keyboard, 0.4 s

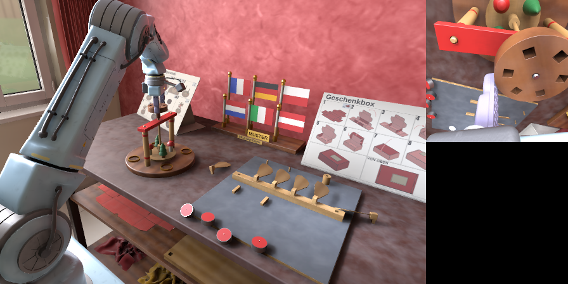R -188 277 888, 1 100 -1, 6 1 100, 72. Base. Camera 500, 1 41 91, 100 -3 0

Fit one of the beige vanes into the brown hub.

> d15 r10 s1
